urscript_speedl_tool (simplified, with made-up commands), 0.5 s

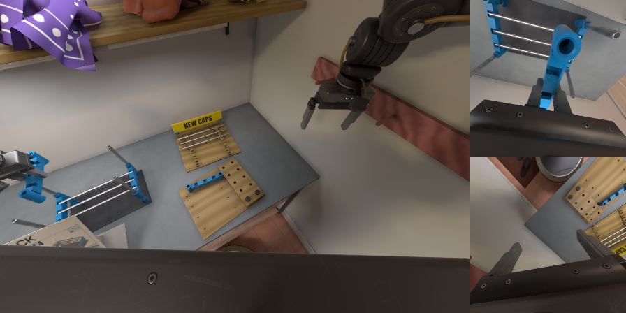R 265 333 345, 0 100 0, -100 0 2, 110. L -663 476 249, -13 97 21, -86 -1 -51, 21. Base. Head 1 54. Camera 773, 0 82 57, 100 0 0

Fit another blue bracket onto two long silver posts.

right: speedl(in_tool([0.000, 0.000, 0.000, 0.00, 0.00, 0.00]), a=5)
right: rq_move(0)
left: speedl(in_tool([0.022, 0.115, 0.002, 0.01, 0.03, 0.00]), a=5)
left: rq_move(255)
set_base([0.000, 0.000, 0.000])
set_head([0.00, 0.00])
